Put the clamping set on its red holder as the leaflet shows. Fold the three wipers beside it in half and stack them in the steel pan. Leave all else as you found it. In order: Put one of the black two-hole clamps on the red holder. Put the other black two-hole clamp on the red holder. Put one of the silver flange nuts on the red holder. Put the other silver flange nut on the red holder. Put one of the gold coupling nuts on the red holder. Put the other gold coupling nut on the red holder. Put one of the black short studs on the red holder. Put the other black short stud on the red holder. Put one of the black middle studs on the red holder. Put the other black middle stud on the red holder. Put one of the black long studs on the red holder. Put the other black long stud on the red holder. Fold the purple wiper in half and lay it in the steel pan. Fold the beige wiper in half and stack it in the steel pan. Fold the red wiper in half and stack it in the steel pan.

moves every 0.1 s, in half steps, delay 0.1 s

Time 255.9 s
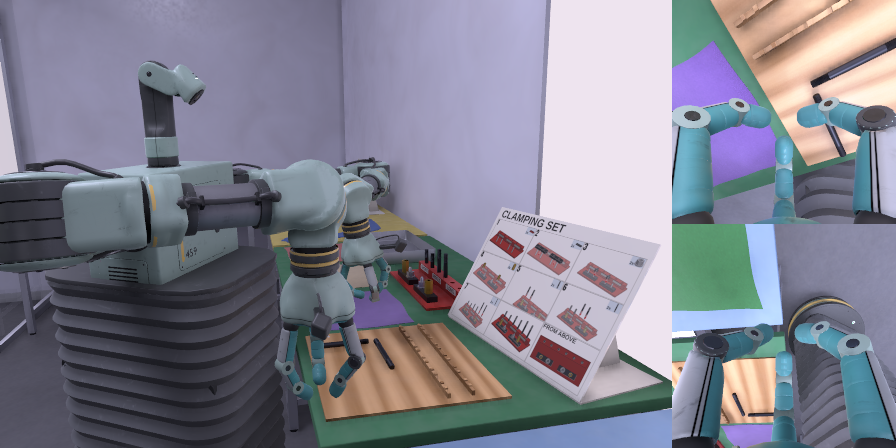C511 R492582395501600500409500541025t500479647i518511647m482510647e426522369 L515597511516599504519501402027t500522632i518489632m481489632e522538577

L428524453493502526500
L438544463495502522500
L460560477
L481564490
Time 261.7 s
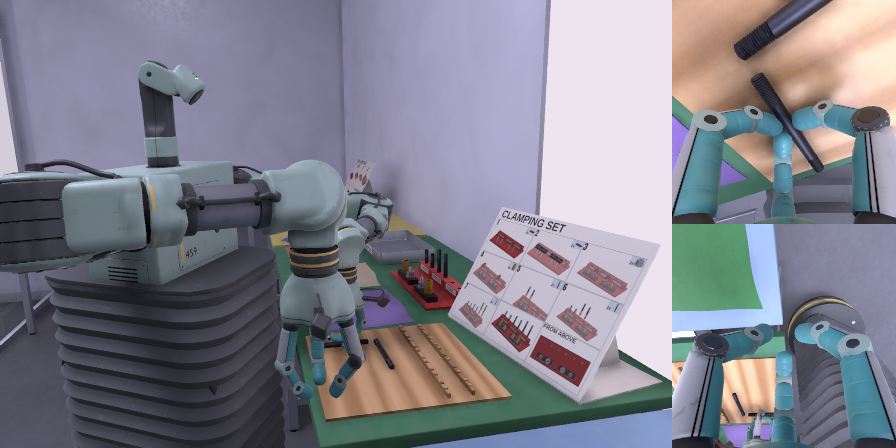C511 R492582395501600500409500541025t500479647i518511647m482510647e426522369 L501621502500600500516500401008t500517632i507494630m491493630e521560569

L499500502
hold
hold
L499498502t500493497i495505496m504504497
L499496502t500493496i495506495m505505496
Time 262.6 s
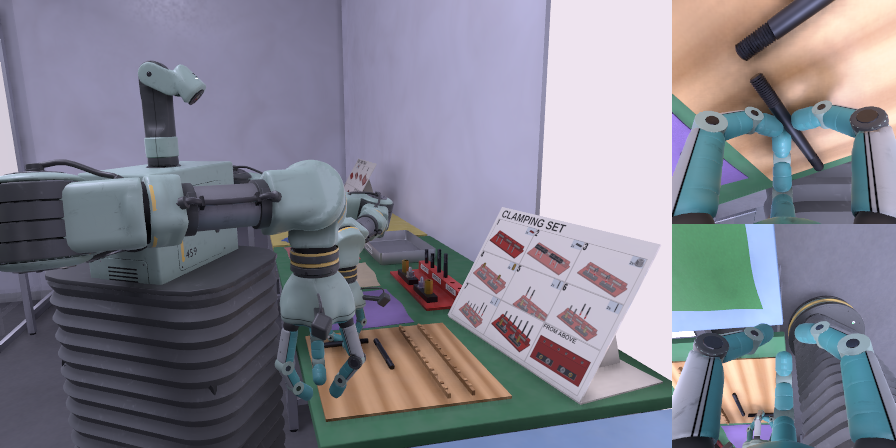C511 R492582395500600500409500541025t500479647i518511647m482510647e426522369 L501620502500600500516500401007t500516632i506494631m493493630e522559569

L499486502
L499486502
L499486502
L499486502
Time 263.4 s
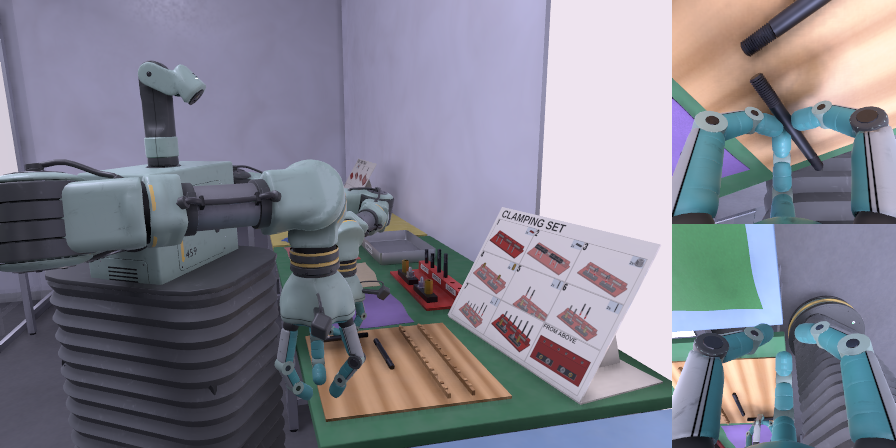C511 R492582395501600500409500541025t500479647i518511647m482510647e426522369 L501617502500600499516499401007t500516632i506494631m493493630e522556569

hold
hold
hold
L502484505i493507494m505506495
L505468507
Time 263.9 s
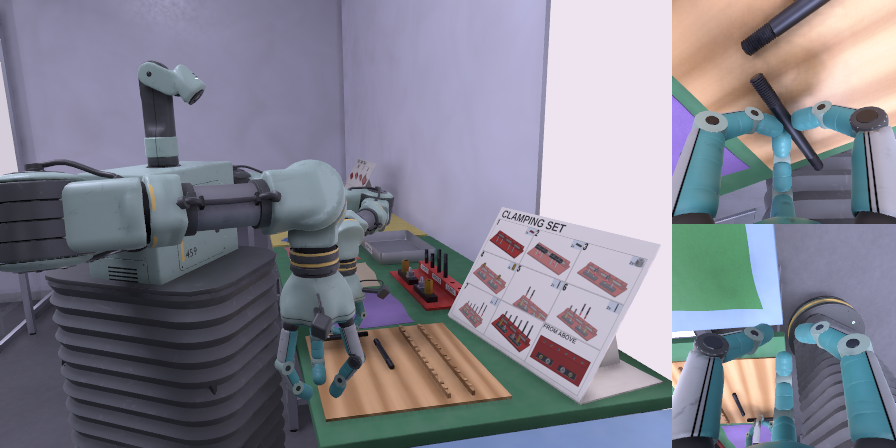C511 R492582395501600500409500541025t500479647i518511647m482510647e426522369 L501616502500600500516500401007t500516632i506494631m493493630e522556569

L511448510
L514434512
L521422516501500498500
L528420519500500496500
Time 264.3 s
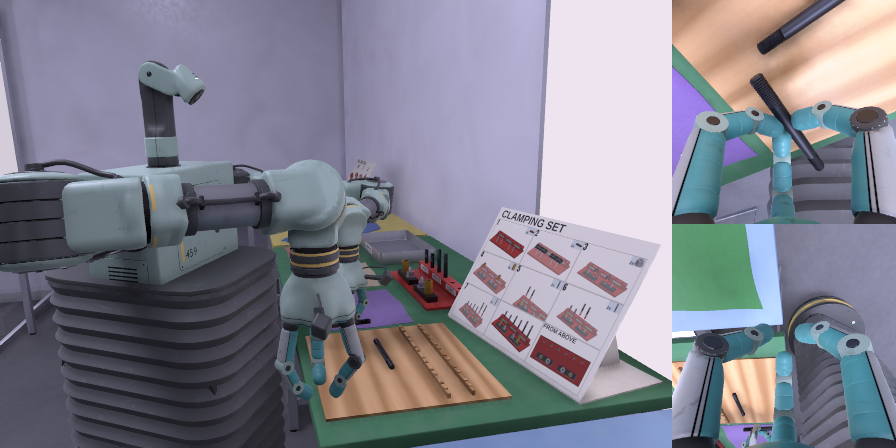C511 R492582395501600500409500541025t500479647i518511647m482510647e426522369 L503608503500600499516499401007t500516632i505494631m493493630e523550571

L541428529503498490500
L552444539504498484500
L562462546506498476500
L568474551506498471500
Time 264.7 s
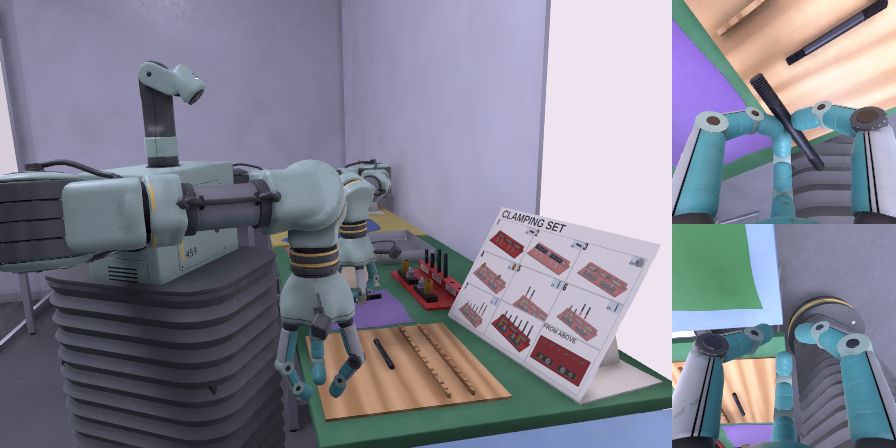C511 R492582395501600500409500541025t500479647i518511647m482510647e426522369 L509598507505600501516500401007t500516632i505494631m493493630e522539575

L570482552507498470500
L569484554507498470500
L569484554507498470500
L569484554507498470500
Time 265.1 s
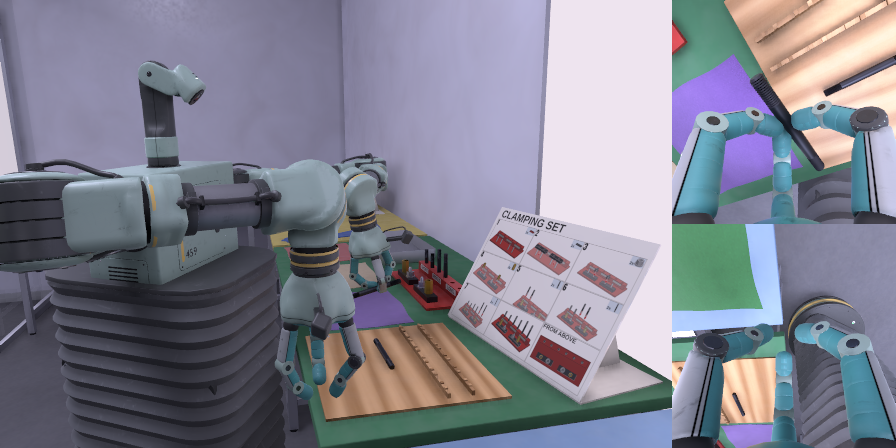C511 R492582395501600500409500541025t500479647i518511647m482510647e426522369 L523594517524597505518501402007t500516632i505494631m493493630e520536583

L568484556507498470500
L568484556507498470500
L567484558506498467500e482522543
L564486559506498467500
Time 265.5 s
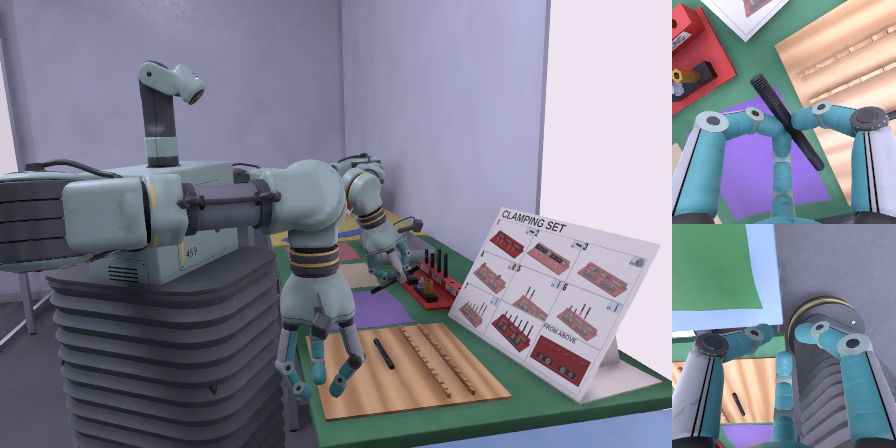C511 R492582395501600500409500541025t500479647i518511647m482510647e426522369 L536591527540591509519501402007t500516632i505494631m492493630e517536591

L563486560506498467500
L563486560508498468500
L563484560509498466500
L561484561507498465500
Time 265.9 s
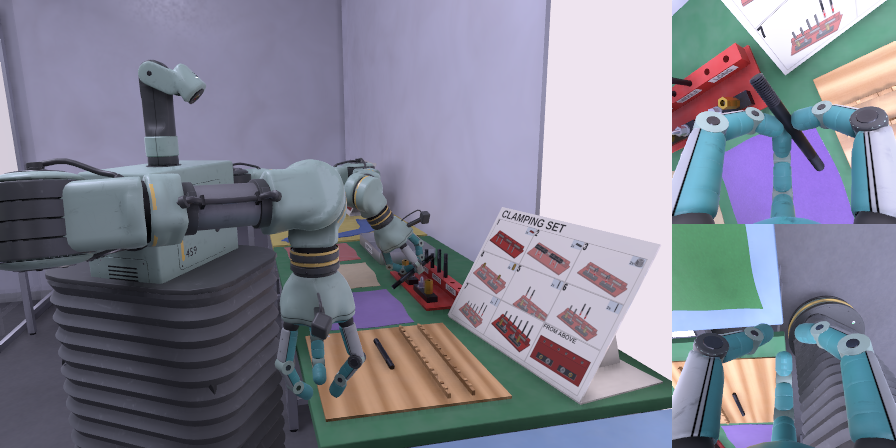C511 R492582395501600500409500541025t500479647i518511647m482510647e426521369 L548589537556581513520502402007t500516632i505494631m492493630e513540599

L559486560507498465500
L556486561507498465500
L554488560507498465500
L552486561507498465500
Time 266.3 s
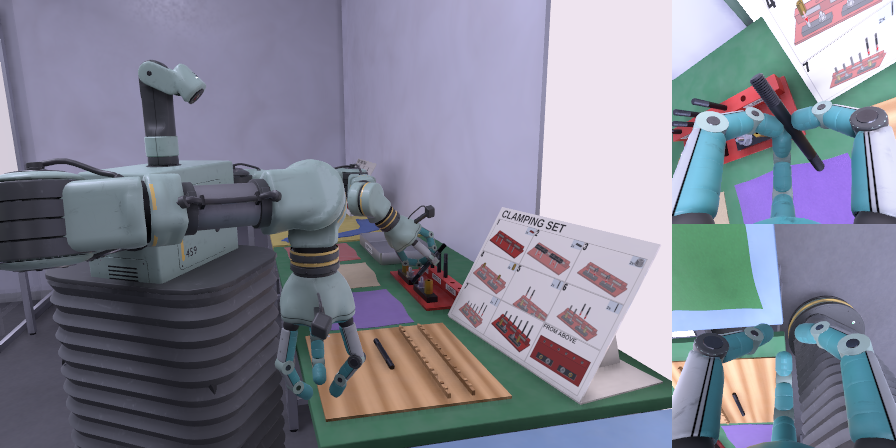C511 R492582395501600500409500541025t500479647i518511647m482510647e426521369 L559587548571568517522502403007t500516632i505494631m492493630e509545606

L548486559507498465500
L546486558507498465500
L542488558507498465500
L538488556507498465500
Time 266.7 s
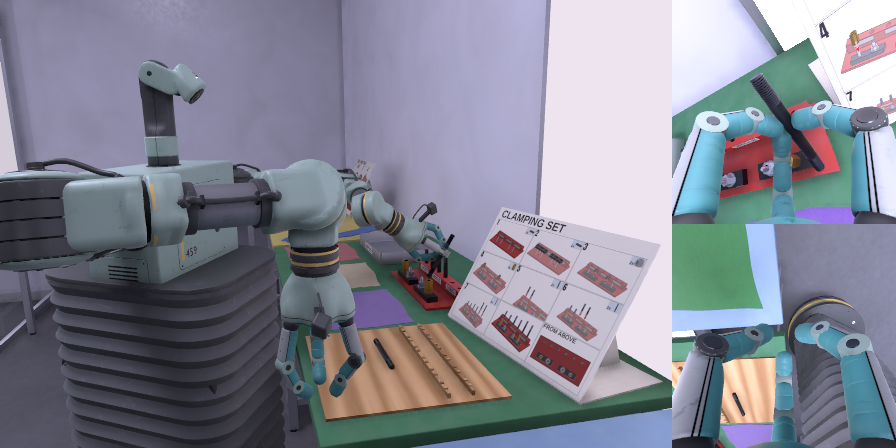C511 R492582395501600500409500541025t500479647i518511647m482510647e426521369 L568585558583551521524501403007t500516632i505494631m492493630e503548613

L533488553507498465500
L531488553507496465500
L527488552507498465500
L523490551507498465500
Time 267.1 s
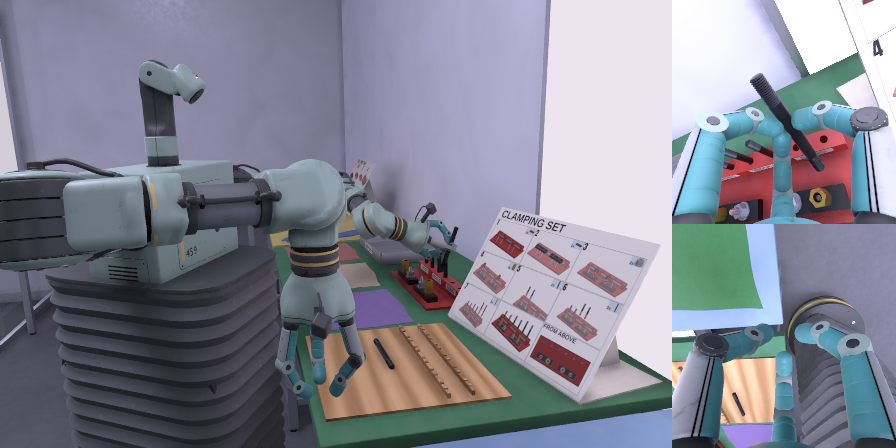C511 R492582395501600500409500541025t500479647i518511647m482510647e426521369 L573583566591535524525500403006t500516632i505494631m492493630e498550618

L520492549507498465500
L516494547509498466500
L513514536507498474500
L508532524505500482500
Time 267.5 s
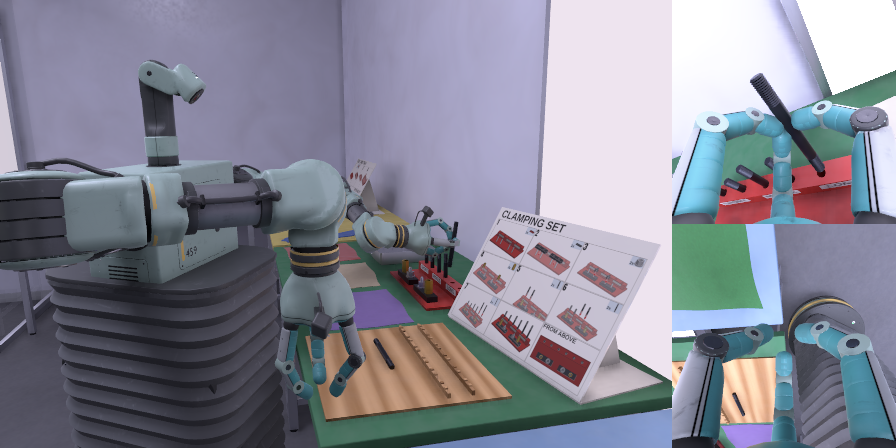C511 R492582396501600500409500541025t500479647i518511647m482510647e426521369 L578581576596513527527500404006t500516632i505494631m492493630e495552622

L502540510
L498532504500500496500
L497516501
hold
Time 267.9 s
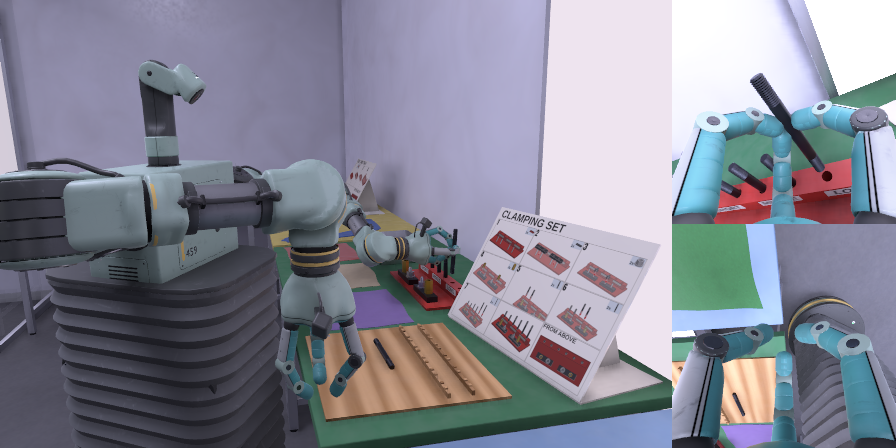C511 R492582396500600500409500541025t500479647i518511647m482510647e426521369 L579588578596507527527499404006t500516632i505494631m492493630e494556621

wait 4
L498496499
L497496496
hold
hold
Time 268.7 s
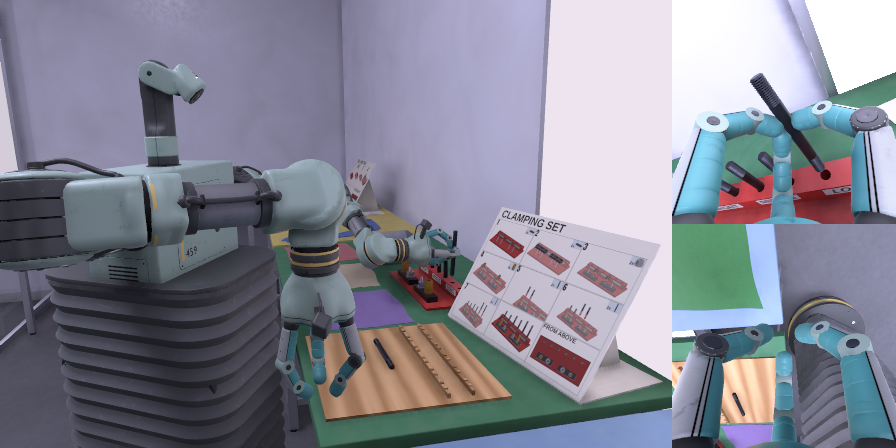C511 R492582396500600500409500541025t500479647i518511647m482510647e426521369 L579588578596507527527499404006t500516632i505494631m492493630e494556621

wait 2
L497500501
L499504502
L499508502
L500510500
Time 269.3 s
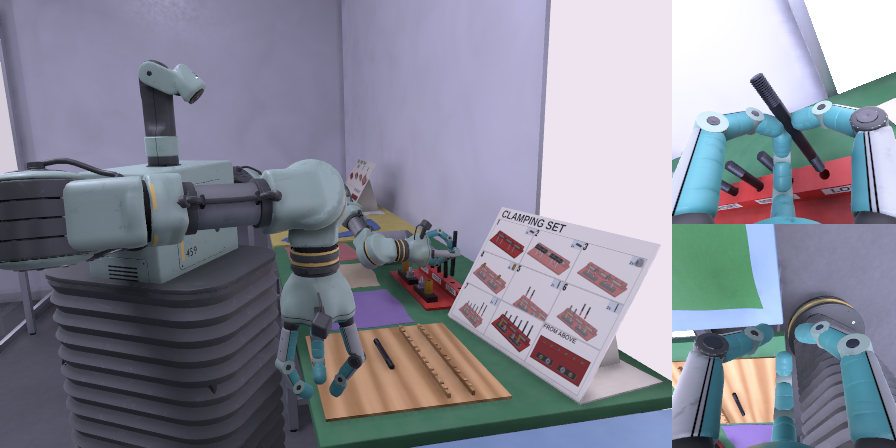C511 R492582396500600500409500541025t500479647i518511647m482510647e426521369 L579589578596507527527499404006t500516632i505494631m492493630e494557621

L500512500502500501500
L499512502
L499510502
L497508501
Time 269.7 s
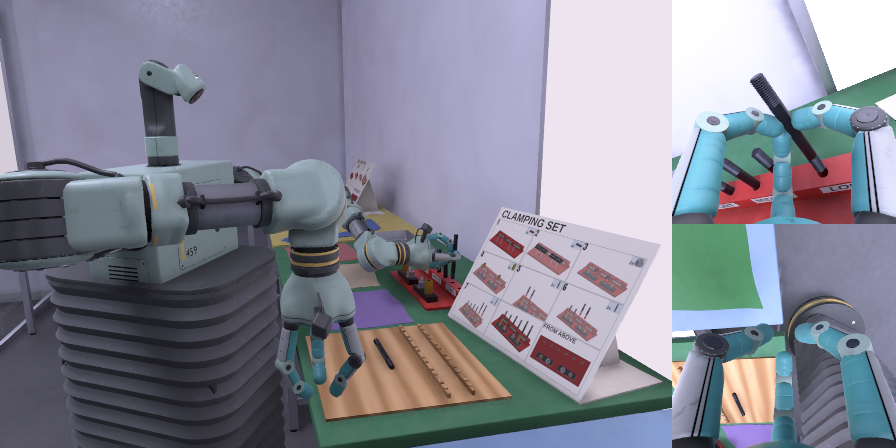C511 R492582395500600500409500541025t500479647i518511647m482510647e426521369 L579591578596507527527500404006t500516632i505494631m492493630e495558620

L498506499
hold
hold
hold
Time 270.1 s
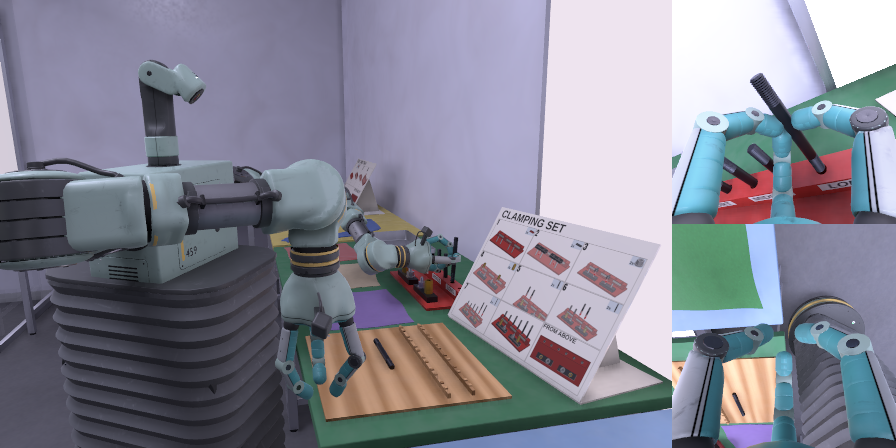C511 R492582396500600500409500541025t500479647i518511647m482510647e426521369 L579593578596507527527500404006t500516632i505494631m492493630e495558620

hold
L498498499
hold
L498500499
L498502499
L498502499
L497502501
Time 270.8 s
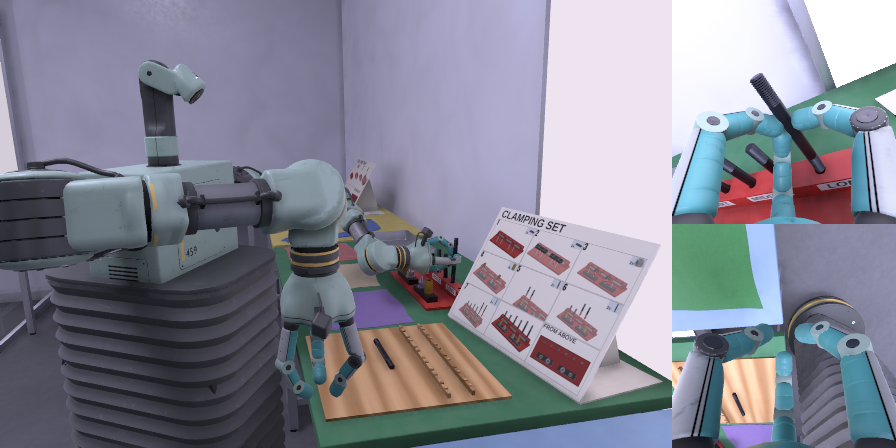C511 R492582395500600500409500541025t500479647i518511647m482510647e426521369 L580593578596507527527500404006t500516632i505494631m492493630e495559620

L497502501
L497504501
L498504499
L498504499
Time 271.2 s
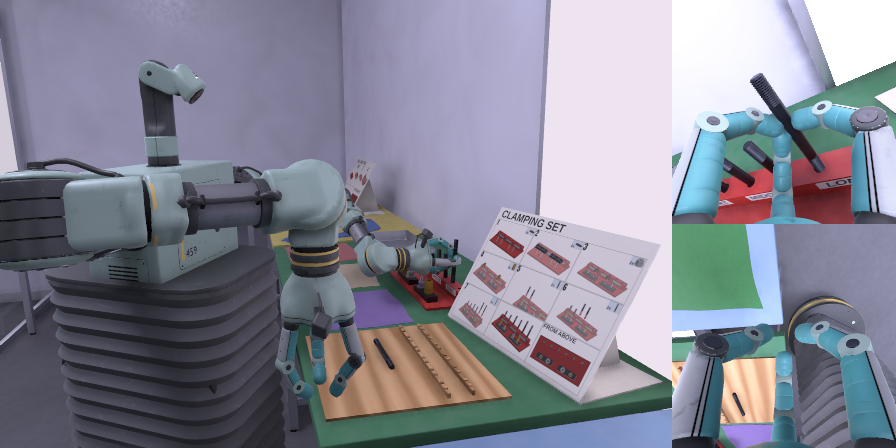C511 R492582396500600500409500541025t500479647i518511647m482510647e426521369 L580594578596507527527500404006t500516632i505494631m492493630e495559619

L498502499
L497502501
L497502501
L497504501
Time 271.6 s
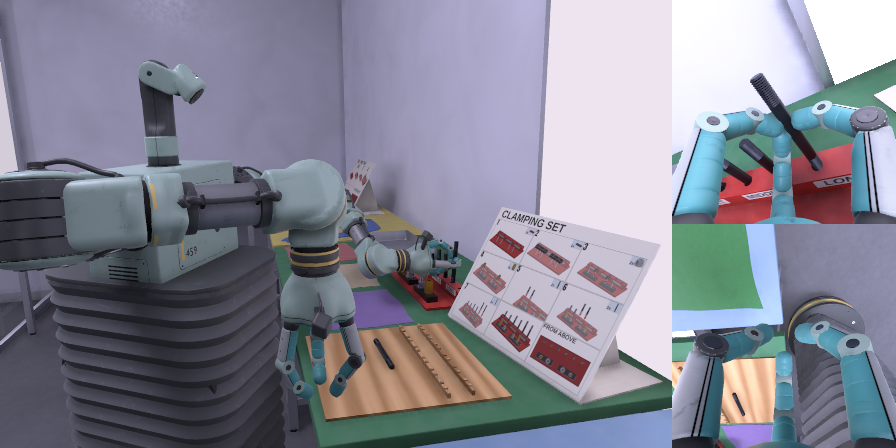C511 R492582395500600500409500541025t500479647i518511647m482510647e426521369 L580596578596507527527500404006t500516632i505494631m492493630e495560619

hold
L496502500
hold
L498500499
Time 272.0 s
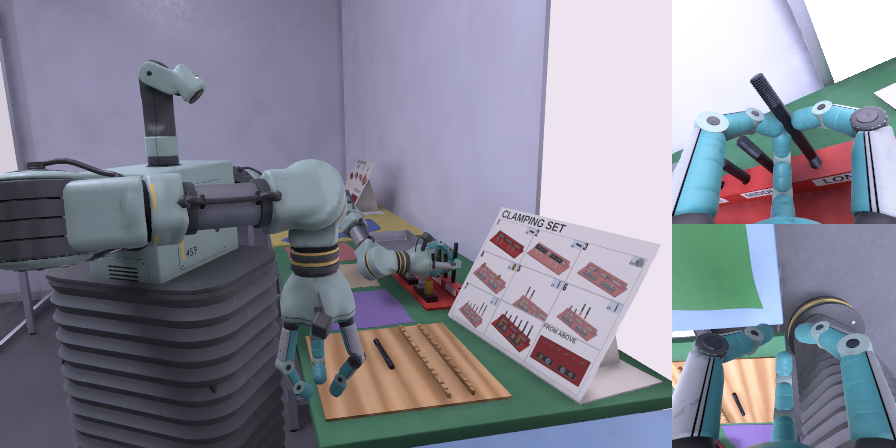C511 R492582396500600500409500541025t500479647i518511647m482510647e426521369 L580597578596507527527500404006t500516632i505494631m492493630e495560619

L498498499
hold
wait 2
Lt500495497i498504496m502503497
Lt500501499i507499500m495499500
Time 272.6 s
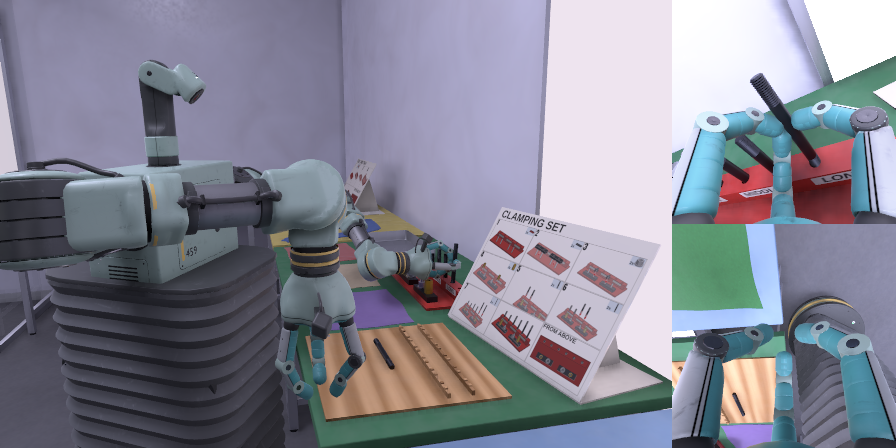C511 R492582395500600500409500541025t500479647i518511647m482510647e426521369 L579597578596507527527500404006t500516632i505494631m492493630e495560619

Lt500505501i513496502m490496503
Lt500505501i514496503m488496503
Lt500505501i511496502
Lt500502500i504498501m496498501
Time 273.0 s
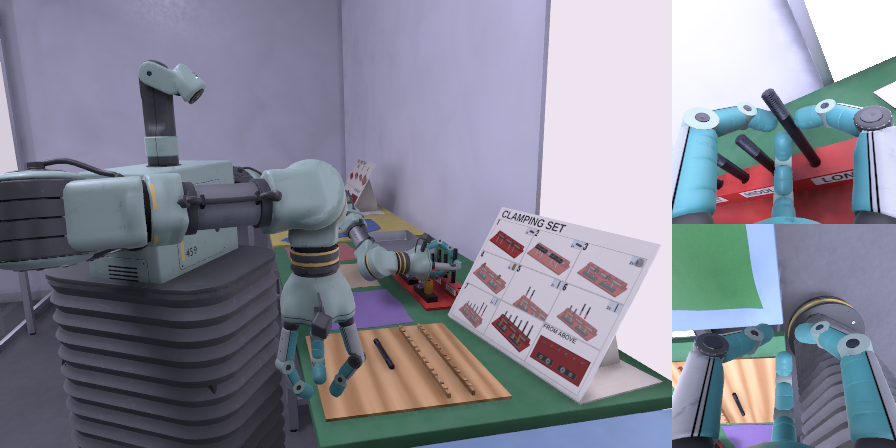C511 R492582395500600500409500541025t500479647i518511647m482510647e426521369 L579597578596507527527500404020t500520632i515491632m485491632e495560619

hold
Li499500500
hold
hold
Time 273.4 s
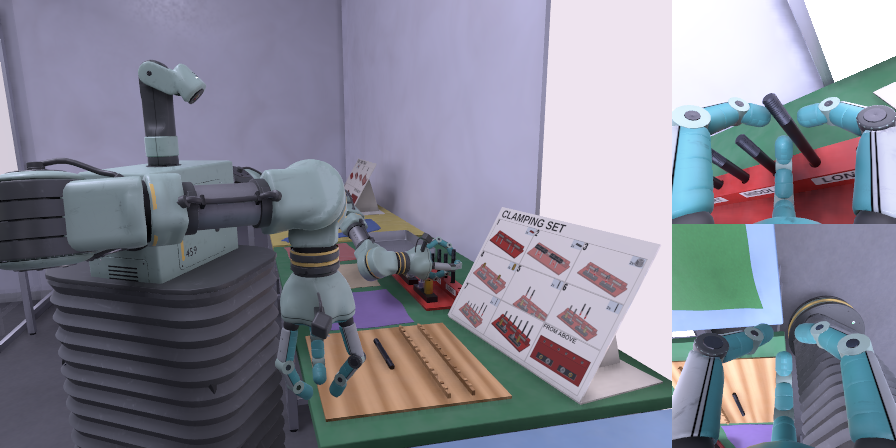C511 R492582395500600500409500541025t500479647i518511647m482510647e426521369 L579597578596507527527500404028t500522633i519489633m481489633e495560619

hold
hold
hold
L488486498
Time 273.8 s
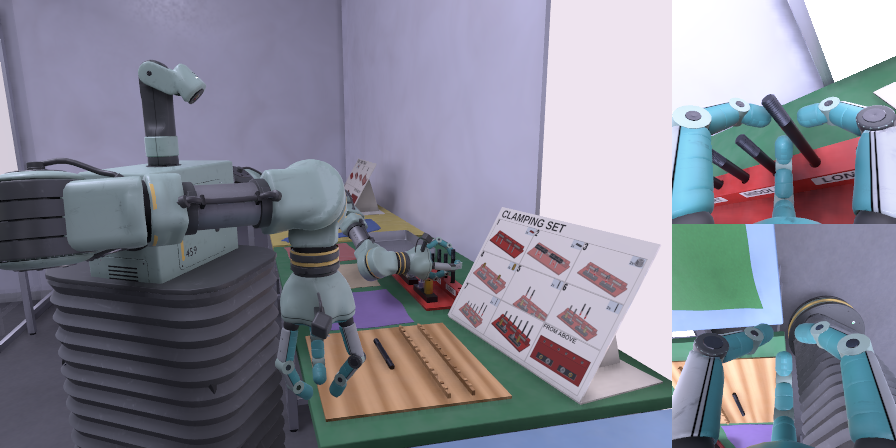C511 R492582395500600500409500541025t500479647i518511647m482510647e426521369 L579597578596507527527500404027t500522632i519489633m481489633e495560619

L476472494
L458452489
L447440481499500502500
L439446461497500510500e504484502
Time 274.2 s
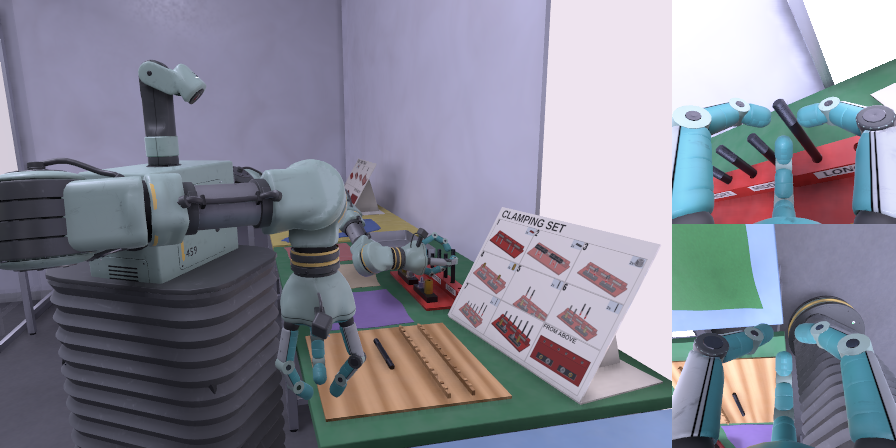C511 R492582396500600500409500541025t500479647i518511647m482510647e426521369 L575592577596507527527500404027t500522632i519489633m481489633e494559620

L440460442494500520500
L447480425492500532500
L455494418491500538500
L462502421489500542500
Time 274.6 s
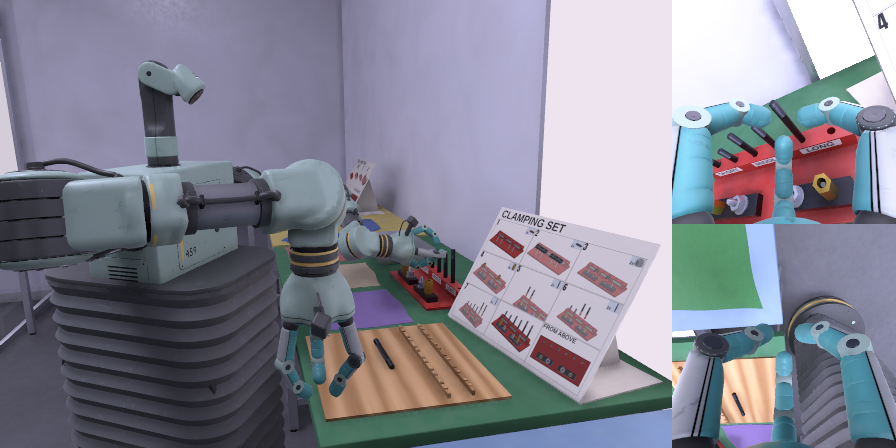C511 R492582395500600500409500541025t500479647i518511647m482510647e426521369 L566587567594521526527500404027t500522632i519489633m481489633e496557619

L466506428489500542500
L468504436488500544500
L469504439488500544500
L470504441487498543500
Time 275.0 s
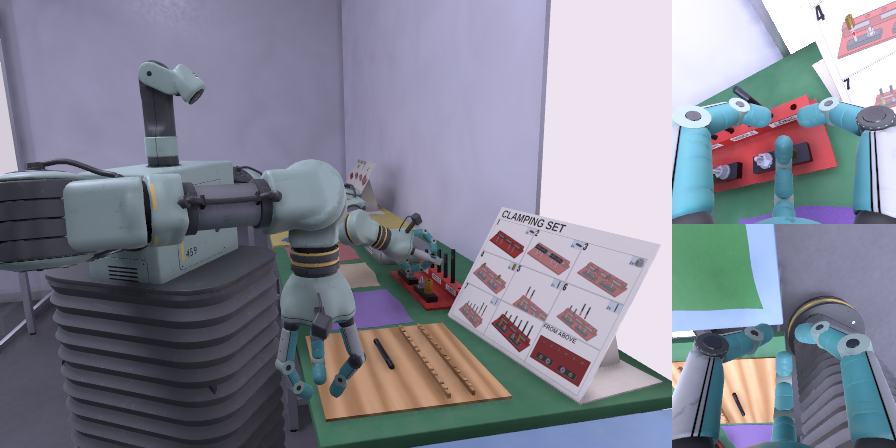C511 R492582395500600500409500541025t500479647i518511647m482510647e426521369 L561588556587542525527500404027t500522632i519489633m481489633e503559611

L471504444487496543500
L472504447488494541500
L473502448488490541500
L472502449487484538500
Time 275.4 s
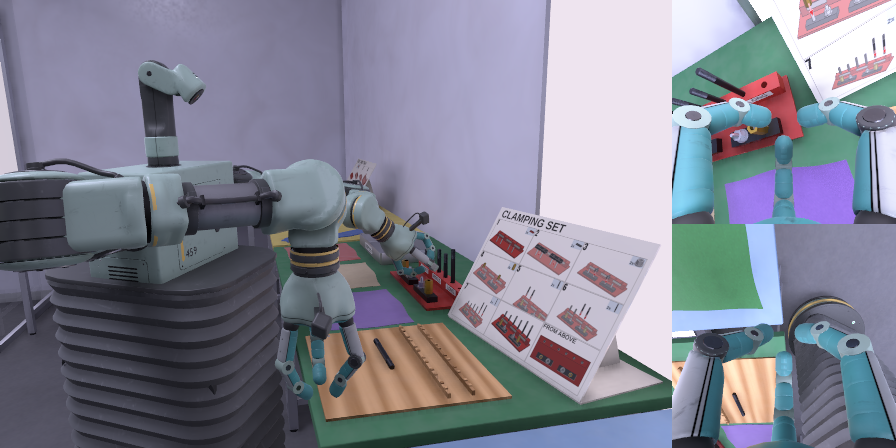C511 R492582395500600500409500541025t500479647i518511647m482510647e426521369 L555590545572566522529500404027t500522632i519489633m481489633e509556603

L473502452487480538500
L474504455486476536500
L475502457484474535500
L475502457483472532500
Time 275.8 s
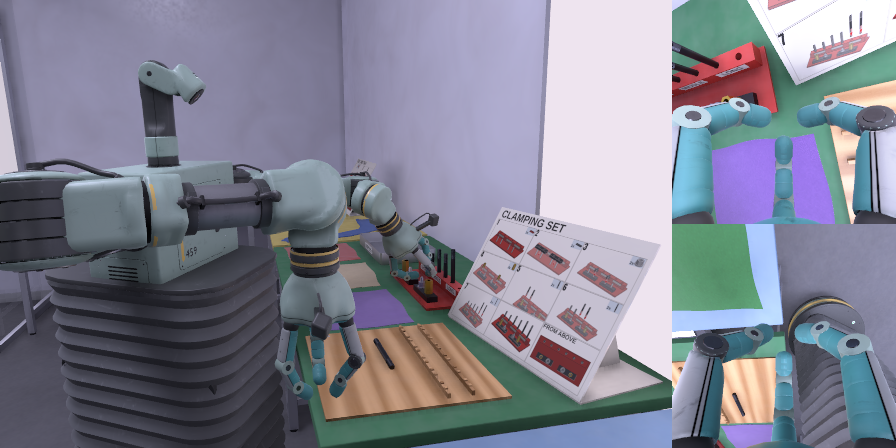C511 R492582395500600500409500541025t500479647i518511647m482510647e426521369 L551592537553582523540499409027t500522632i519489633m481489633e515549594

L474502459484472530500
L476502460483470527500
L478502461483468525500
L477502463483468525500
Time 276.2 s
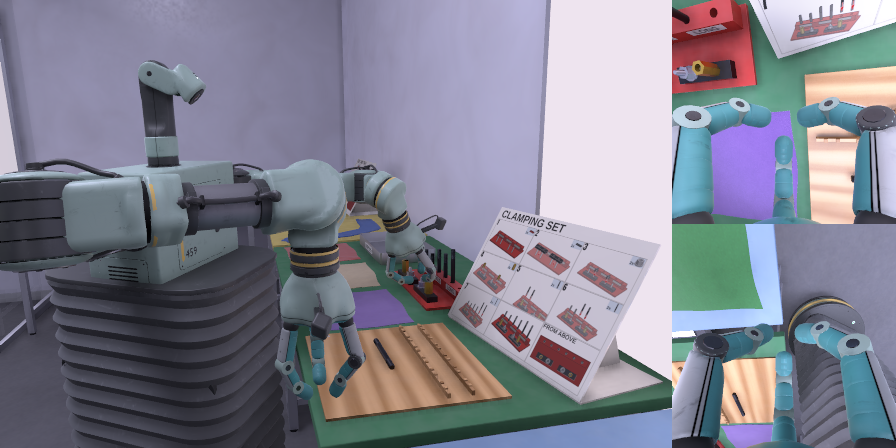C511 R492582395501600500409500541025t500479647i518511647m482510647e426521369 L546593529534592522556499417027t500522632i519489633m481489633e519544587

L477504463482466522500
L476504465483466520500
L476504465482464518500
L476502465480464517500
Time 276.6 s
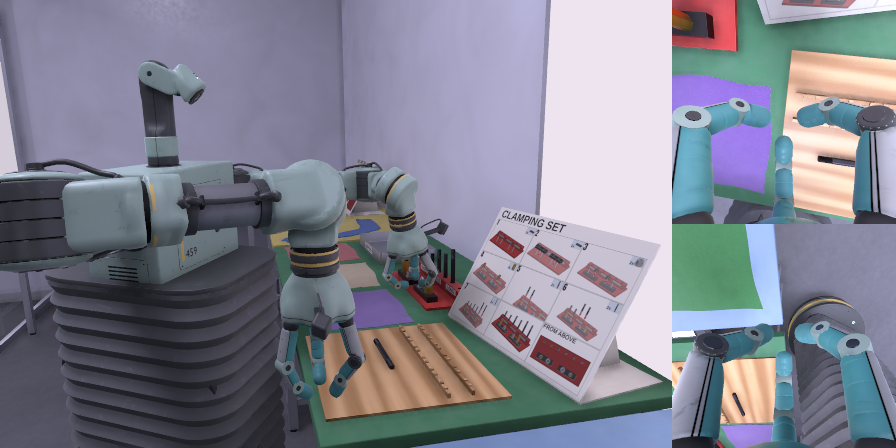C511 R492582395501600500409500541025t500479647i518511647m482510647e426521369 L542594523518597517571499430027t500522632i519489633m481489633e520542582

L474504464481462515500
L472504463482462513500
L472506463484462510500
L470504462485460508500
